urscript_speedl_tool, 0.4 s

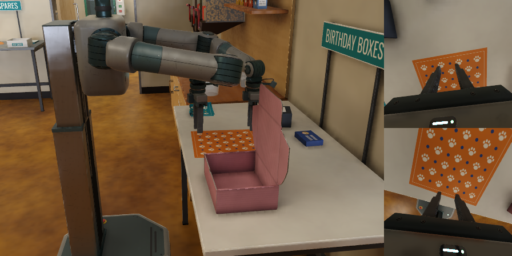R 19 598 1551, 0 100 0, 25 0 -97, 44. L 257 601 1578, -1 100 0, 3 0 -100, 45. Base. Camera 1474, -1 36 93, 100 1 0

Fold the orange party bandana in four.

speedl(in_tool([0.020, -0.013, 0.007, 0.00, -0.01, 0.26]), a=5) # right
rq_move(167) # right
speedl(in_tool([0.001, -0.001, 0.001, 0.00, 0.00, -0.01]), a=5) # left
rq_move(166) # left
set_base([0.000, 0.000, 0.000])
